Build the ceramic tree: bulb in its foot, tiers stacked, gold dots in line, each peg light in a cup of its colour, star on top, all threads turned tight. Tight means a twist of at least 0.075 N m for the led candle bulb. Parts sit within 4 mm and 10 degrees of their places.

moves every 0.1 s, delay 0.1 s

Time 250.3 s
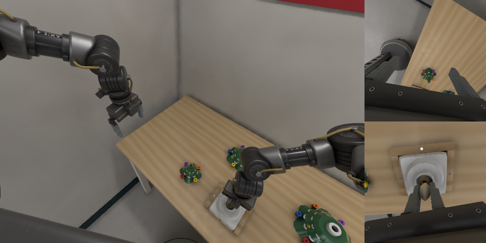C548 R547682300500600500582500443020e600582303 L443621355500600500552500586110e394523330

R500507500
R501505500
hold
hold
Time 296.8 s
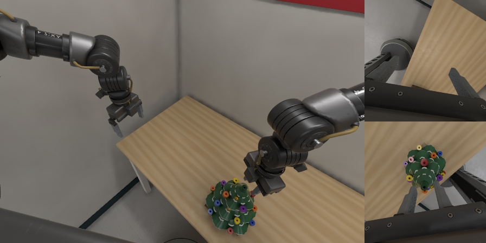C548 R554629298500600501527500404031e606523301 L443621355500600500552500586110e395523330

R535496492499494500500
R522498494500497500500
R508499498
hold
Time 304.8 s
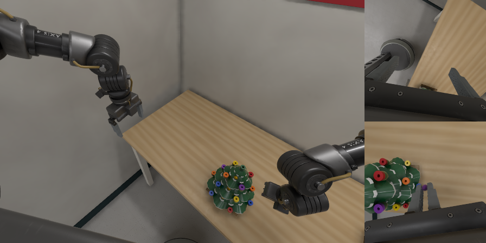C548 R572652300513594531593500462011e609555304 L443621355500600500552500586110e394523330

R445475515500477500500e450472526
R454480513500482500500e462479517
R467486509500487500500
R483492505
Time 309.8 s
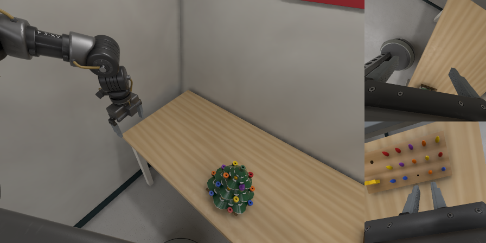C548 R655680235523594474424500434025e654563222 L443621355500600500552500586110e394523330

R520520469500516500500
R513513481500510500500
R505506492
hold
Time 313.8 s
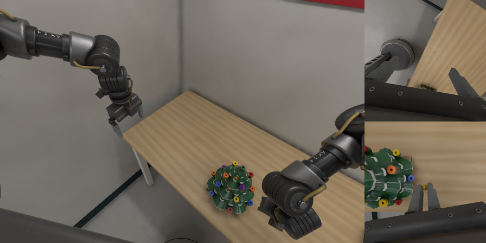C548 R569663290515594531590500457011e594566310 L443621355500600500552500586110e394523330

R445488520500476500500e451481518
R454489518500481500500e470486510
R468493514500487500500e486491505
R484496508500493501500
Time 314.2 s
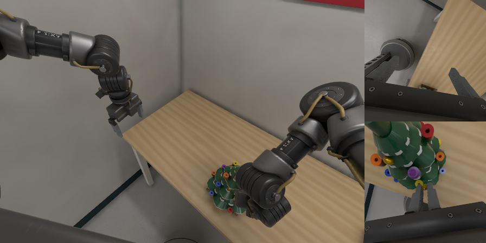C548 R550659298506594533599499484011e579560315 L443621355500600500552500586110e395523330

hold
hold
hold
hold
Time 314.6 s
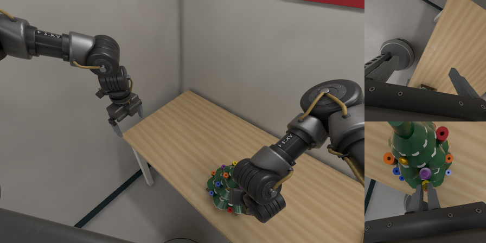C548 R548658299504594534599500486011e579559315 L443621355500600500552500586110e394523330

hold
R500506500
R500512501500500499500
R501512501
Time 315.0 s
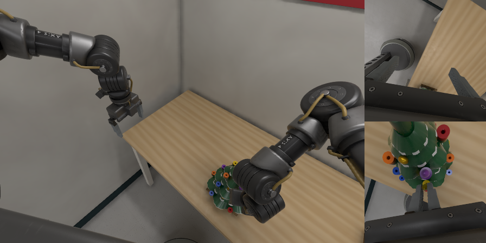C548 R548661299505594533599500486011e580562315 L443621355500600500552500586110e394523330

R501510500
R500510500
R500511500
R500507499
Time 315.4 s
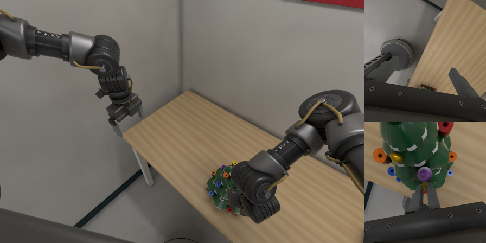C548 R548666299505594533599500486011e581567314 L443621355500600500552500586110e394523330

hold
R500500500
hold
R500500500500500500511
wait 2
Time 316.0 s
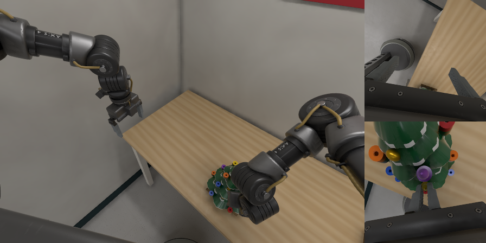C548 R548666299505594534599500486012e582567314 L443621355500600500552500586110e394523330

hold
R500499498
R498490492
R499482486500501500500
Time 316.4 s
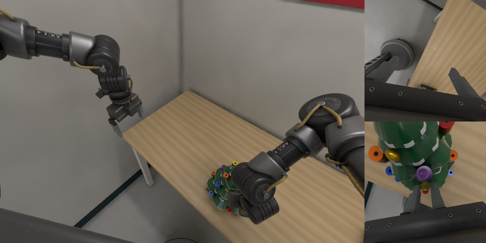C548 R548666298505594533599500486022e579566314 L443621355500600500552500586110e394523330

R509481487500504500500
R522484492500509500500
R541486497500514500500
R556489501500519500500e558480485
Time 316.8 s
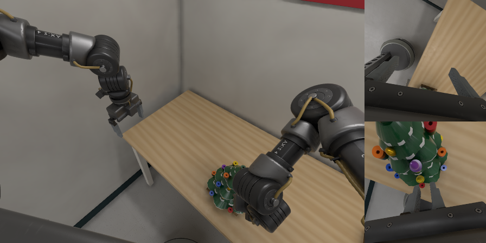C548 R555658294508594533597500477022e582560315 L443621355500600500552500586110e395523330

R565491503500523500500
R567493503500525500500
R566494501500526500500e587489447
R564496499500526500500e577493440
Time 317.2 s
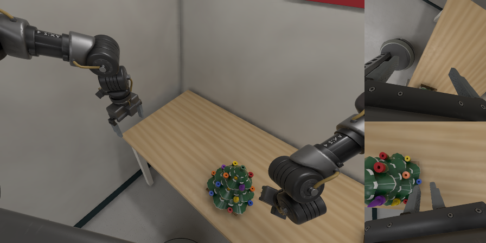C548 R581654295519594528584500445022e616552298 L443621355500600500552500586110e394523330

R563497498500526500500e565499437
R561499496500526499500e551501440 Le501501500
R560501493500527499500e539500447
R558502491500527500500e532500448
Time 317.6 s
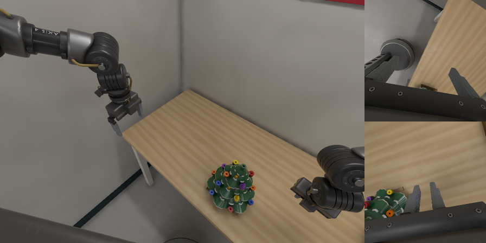C548 R609652294528594519556499417022e640551273 L443620355500600500552500586110e394522330

R555505488500526500500e525506451
R554505486500526499500
R554508482500526499500
R552509481501526500500
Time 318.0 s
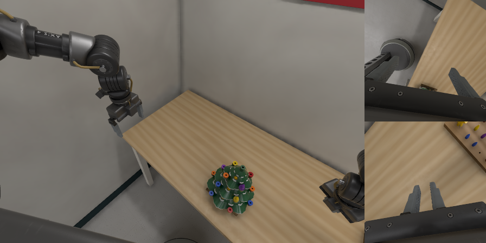C548 R633656289533594506519499402022e649554254 L443621355500600500552500586110e394523330

R551511478501526500500e509507466
R549514475500526499500e508509471
R547516471500526499500e504510477
R546518468500527500503e503507481
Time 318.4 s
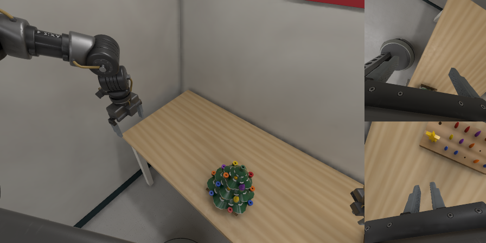C548 R655661279533594493480500402022e652557241 L443621355500600500552500586110e394523330

R544520465500527500500e502508484
R543522463500526500500e501513485
R541525459500526500500e500514488
R539528455500525499500
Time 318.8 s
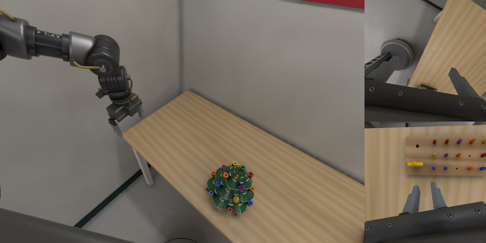C548 R674671263527594480443499418025e653562235 L443621355500600500552500586110e394523330

R535529455501524499500
R531530457501522500500
R523526465500517500500
R515520474500511499500
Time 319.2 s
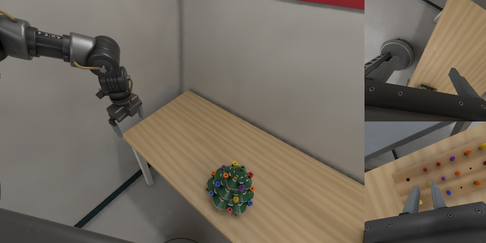C548 R689684244519594472418499443025e651571235 L443621355500600500552500586110e394523331

R508511486500506499500
hold
hold
hold
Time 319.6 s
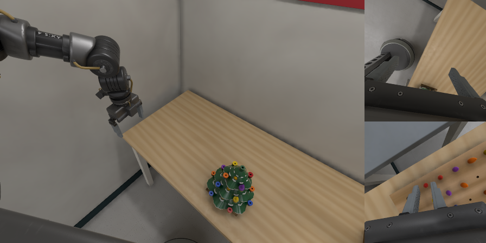C548 R692688239517594470414500449025e651573236 L443621355500600500552500586110e394523330

R500513500
R501525500500499500500
R500523501
R500513501500500500484
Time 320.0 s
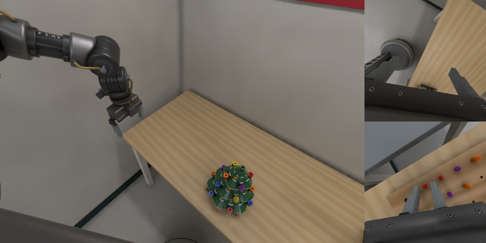C548 R692695239517594470414500448025e648580240 L443621355500600500552500586110e394523331

R499505500
hold
hold
R500500500
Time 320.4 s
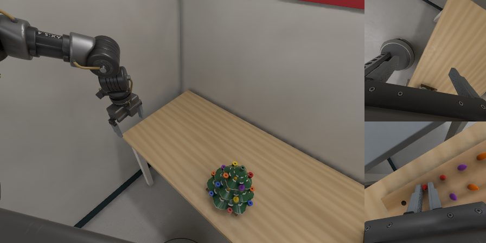C548 R692697240517594470414500449011e648582240 L443621355500600500552500586110e394523330

hold
R500498500500500500497
R500488500
R498477501500499500500
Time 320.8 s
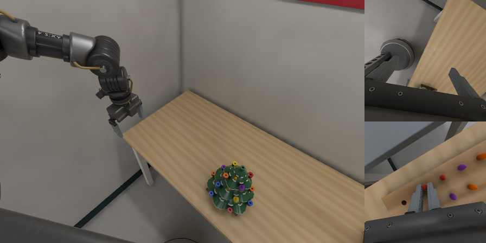C548 R692695239517594471414500449011e648580239 L443621355500600500552500586110e394523330

R488468506500493500500
R477464513500487500500
R465464518500482500500
R456466522500478500500
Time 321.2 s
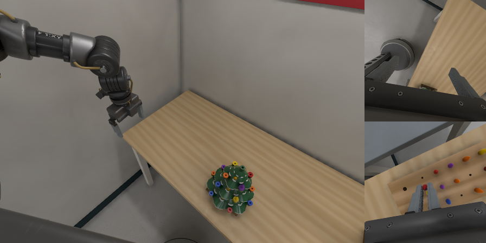C548 R683681245522594474424500435011e653565229 L443621355500600500552500586110e394523331

R450473523500476500500
R449481522500476500500
R448489521499476500500
R448495520499476501500e499503516
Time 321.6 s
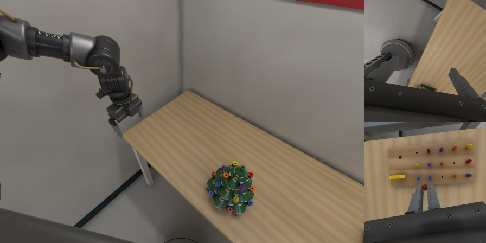C548 R661671254531594484452501412011e654561225 L443621355500600500552500586110e394523331

R448501518499475501500e498506523
R449504517500475500500e498507528
R450506515500476500500
R451507516500476501500
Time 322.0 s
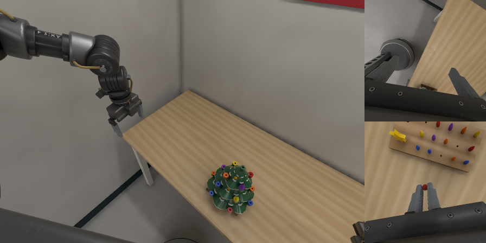C548 R639672261535594496487500401011e652564237 L443621355500600500552500586110e394523330

R451509515500476501500
R451509515500476500500
R451509515500476500500
R450509516500476500500
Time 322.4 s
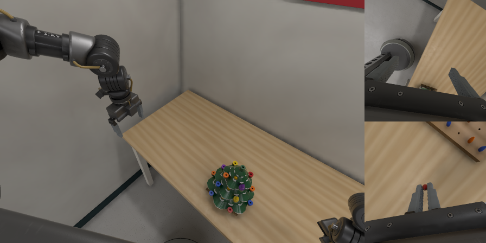C548 R618675268533594508524500403011e646573255 L443621355500600500552500586110e394523330

R450509516500476500500e468525552
R450508516500476500500e462524553
R449507516500476500500
R447506516500476500500e446521556
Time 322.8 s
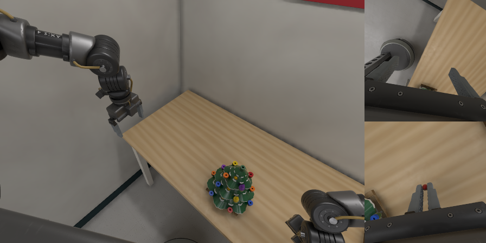C548 R596679275528594520557500418011e630584277 L443621355500600500552500586110e394523330

R445504517500476500500e431511564
R445502518500476500500e424502560
R443499520500476500500e421496551
R441497521500476500500e426493538
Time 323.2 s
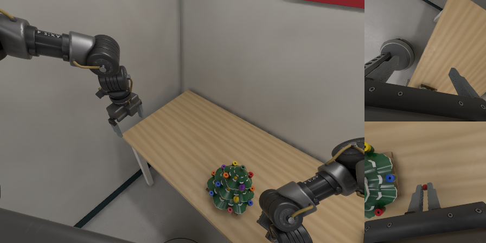C548 R572680282519594529583501444011e598586302 L443621355500600500552500586110e394523330

R441494521499478500500e431486529
R443491521499479500500e442483521
R455491518500483500500e463487512
R467493514500488500500e480491506
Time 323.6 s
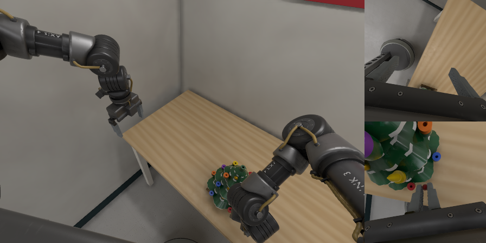C548 R549677291510594533596500471011e574581312 L443621355500600500552500586110e395523330

R483496508
hold
R500500500
hold
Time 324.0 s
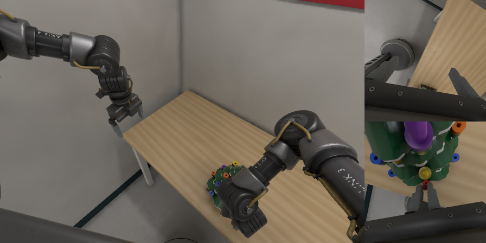C548 R545676293509594533597500475011e571580312 L443621355500600500552500586110e394523330

R500501500
R500505501
R501510501
R502511501501499501500
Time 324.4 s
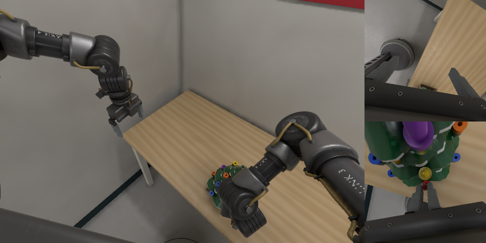C548 R545679294509594533597500475011e574582312 L443621355500600500552500586110e394523330

R502510500
R501510500500500500500
R500511500
R499507500
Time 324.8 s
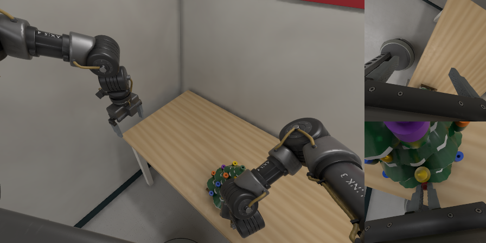C548 R545683294508594534597500476011e576585310 L443621355500600500552500586110e394523330

hold
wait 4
R500500499
hold
hold
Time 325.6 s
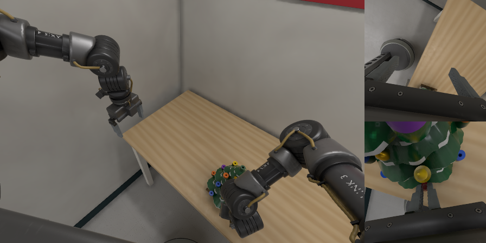C548 R545684294508594534597500476011e577586309 L443621355500600500552500586110e394523330

R499500499500500500511
hold
hold
hold
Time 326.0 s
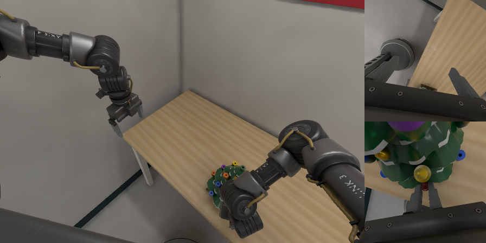C548 R545684293508594534597500476022e576586310 L443621355500600500552500586110e394523330

R500498498
R499490492
R499481486e470490509
R514478487e483481511
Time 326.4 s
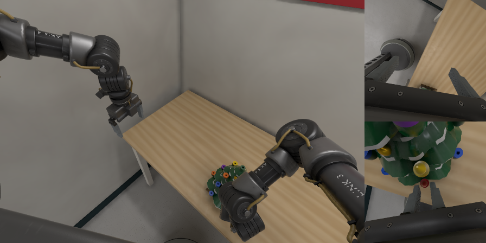C548 R544680290508594533597501476022e570584311 L443621355500600500552500586110e394523330

R534479492500501500500e516478505
R551479494500505500500e548479498
R562478494500511500500e570480488
R565479492500519500500e570478483
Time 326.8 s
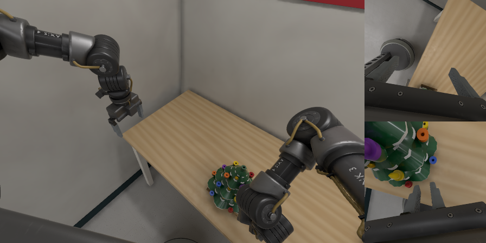C548 R564670287510594533595501468022e588575310 L443621355500600500552500586110e395523330

R563480490500526500500e564473480
R558481488500529500500e557470476
R553483486500530499500e556474471
R551486482500530499500e554479465
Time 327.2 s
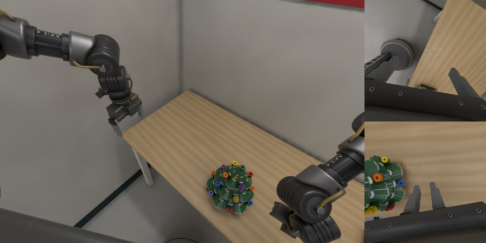C548 R590662282523594526574501433022e614563300 L443621355500600500552500586110e394523330

R549489479500530500500e555483455
R547494475500530500500e554491448
R544498472500530500500e548497442
R540502468500530500500e542501438
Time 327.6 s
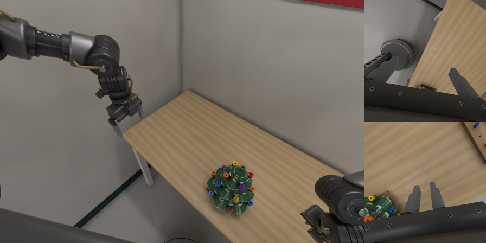C548 R609659272531594513536501407022e637558277 L443621355500600500552500586110e394523330

R536506466500529500503e535504436
R533510464500530500500e528509434
R531515462500530500500e522511435
R529519461500530500500e515512438
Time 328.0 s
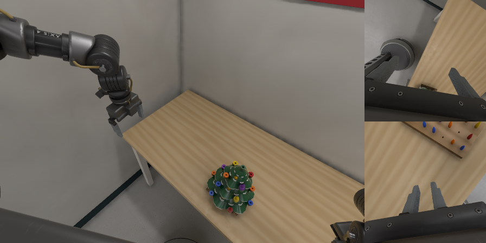C548 R625663256534594498492501400025e650561249 L443621355500600500552500586110e394523330

R528521461500529500500e509510443
R527524459500529500500e505506449
R526527459500530500500e503503457
R527531459500530500500e501502468
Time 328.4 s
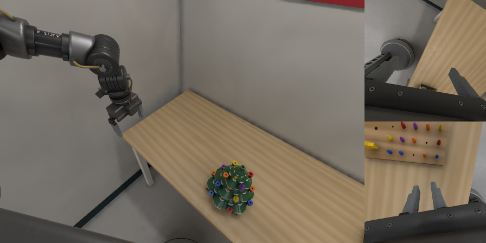C548 R636674239530594483450500414025e653564227 L443621355500600500552500586110e394523330

R527533459500528500500e499504477
R522529467500522500500e499505486
R516522477500515500500
R508512489501508500500
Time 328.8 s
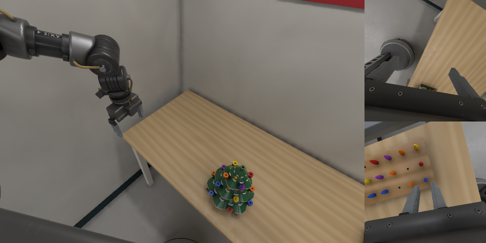C548 R646686225523594473424500435025e653567221 L443621355500600500552500586110e394523330

hold
R499499500
hold
R500502500
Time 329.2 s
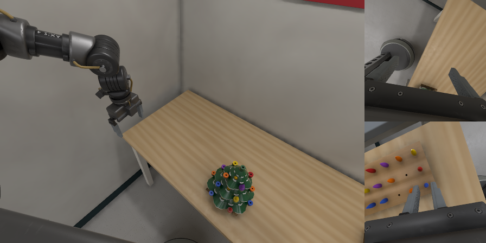C548 R647687224522594474422501437025e653566220 L443621355500600500552500586110e394523330

R500514500
R499525500499500501500
R499522500
R500513501500500500484
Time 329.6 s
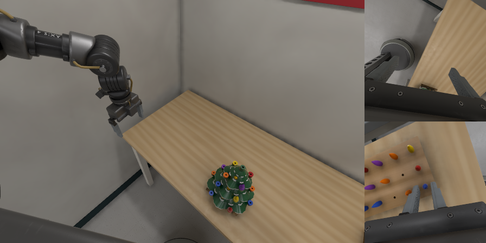C548 R647695224521594473422499437025e652572225 L443621355500600500552500586110e394523330

R500505500
hold
hold
R500500500
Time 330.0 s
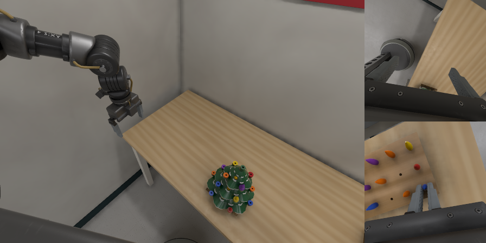C548 R647696224521594473422500437011e652573226 L443621355500600500552500586110e394523330

hold
R500498500500500500497
R500488500
R497479501
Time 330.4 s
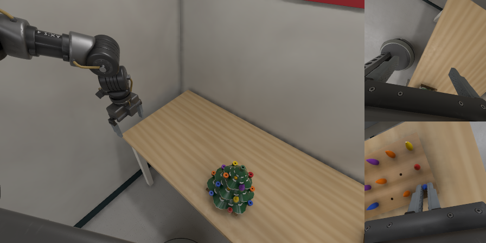C548 R647694224521594473422500437011e652571224 L443621355500600500552500586110e394523330

R481478508
R463481517
R450484523500497500500
R444487527500494500500e492519544
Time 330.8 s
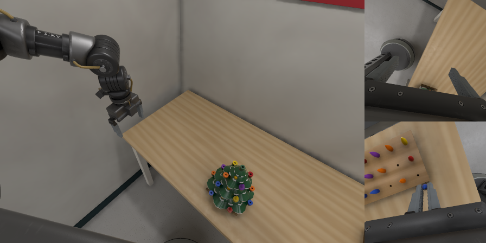C547 R633686230522594474423500436011e652571228 L443621356500600500552500586110e394523331

R441489528499491500500e485526560
R440490528499488500500e475532571
R440492527500486500500e462533582
R440493528500484500500e446530593
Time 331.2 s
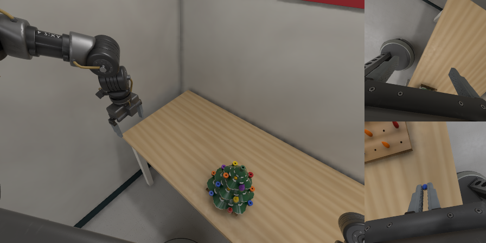C548 R608681241525594478435500424011e642583257 L443621355500600500552500586110e394523330

R441493528500484500500e430523595
R442494528499484499500e416515590
R442495529499483499500e403502583
R441496529500483500500e395490571
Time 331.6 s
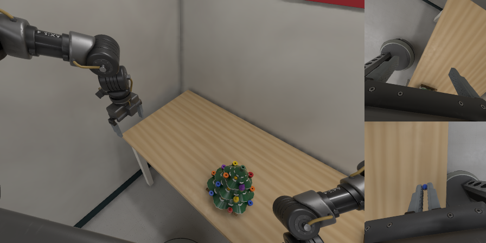C548 R583679253531594485456500410011e607590295 L443621355500600500552500586110e394523330

R442497530500482500500e401485552
R442497532500482500500e409482535
R442498533500482500500e424484521
R443499534500482500500e440487511
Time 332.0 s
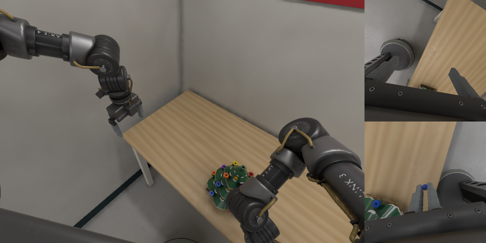C548 R559678267534594494481500402011e568583312 L443621355500600500552500586110e394523330

R445499537500482501500e451486506
R447499540500483501500e457486503
R450499544500484500500
R455499548500484500500
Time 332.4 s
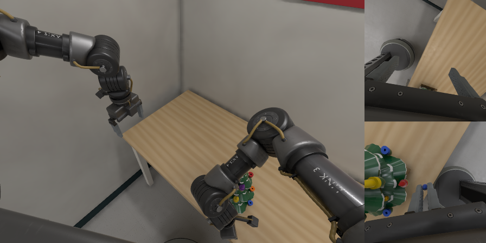C548 R535677285535594502506500400011e549577314 L443621355500600500552500586110e394523330

R466498552500486500500
R478497552500488501500e495489502
R493497545501490501500e506492503
R506498534501493501500e510493503
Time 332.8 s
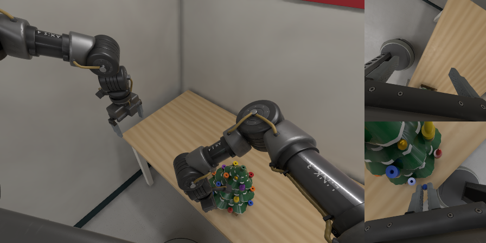C548 R525676306534594508525499403011e545572314 L443621355500600500552500586110e395523330

R508499520501496500500
hold
R500500500
R499500499500500500500
